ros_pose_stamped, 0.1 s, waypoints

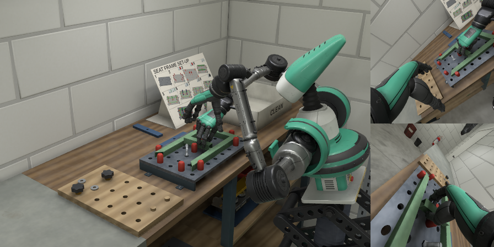R 467 168 83, 22 17 -96, 14 97 20, 20, tips 16 28 124, 25 63 125, 7 64 125, -10 43 56, -22 42 51. L 359 382 270, 0 0 -100, -97 24 0, 96, tips 15 12 123, 21 -106 124, 4 -106 125, -13 -107 122, -28 -104 102. Base. Camera -186 1499 804, 45 -80 -40, -87 -49 1
right_pose: {position: {x: 0.4670, y: 0.1678, z: 0.0825}, orientation: {x: 0.083, y: 0.987, z: 0.094, w: 0.104}}
right_gripper: {position: 0.0200}
right_thumb: {thumb_x: 0.0158, thumb_y: 0.0282, thumb_z: 0.1244}
right_index: {index_x: 0.0246, index_y: 0.0628, index_z: 0.1255}
right_middle: {middle_x: 0.0068, middle_y: 0.0636, middle_z: 0.1252}
right_ring: {ring_x: -0.0101, ring_y: 0.0426, ring_z: 0.0557}
right_little: {little_x: -0.0218, little_y: 0.0415, little_z: 0.0513}
left_pose: {position: {x: 0.3587, y: 0.3820, z: 0.2699}, orientation: {x: 0.616, y: -0.788, z: 0.002, w: 0.000}}
left_gripper: {position: 0.0960}
left_thumb: {thumb_x: 0.0151, thumb_y: 0.0120, thumb_z: 0.1231}
left_index: {index_x: 0.0211, index_y: -0.1057, index_z: 0.1242}
left_middle: {middle_x: 0.0040, middle_y: -0.1062, middle_z: 0.1253}
left_ring: {ring_x: -0.0125, ring_y: -0.1069, ring_z: 0.1215}
left_little: {little_x: -0.0281, little_y: -0.1044, little_z: 0.1022}
base: {forward: 0.0000, left: 0.0000, turn_left: 0.000}

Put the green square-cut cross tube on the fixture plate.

right_pose: {position: {x: 0.4660, y: 0.1677, z: 0.0695}, orientation: {x: 0.085, y: 0.984, z: 0.093, w: 0.127}}
right_gripper: {position: 0.0062}
right_thumb: {thumb_x: 0.0180, thumb_y: 0.0512, thumb_z: 0.1164}
right_index: {index_x: 0.0225, index_y: 0.0516, index_z: 0.1222}
right_middle: {middle_x: 0.0060, middle_y: 0.0525, middle_z: 0.1202}
right_ring: {ring_x: -0.0106, ring_y: 0.0422, ring_z: 0.0558}
right_little: {little_x: -0.0211, little_y: 0.0407, little_z: 0.0522}
left_pose: {position: {x: 0.3587, y: 0.3820, z: 0.2705}, orientation: {x: 0.620, y: -0.784, z: 0.002, w: -0.001}}
base: {forward: 0.0002, left: -0.0005, turn_left: 0.000}
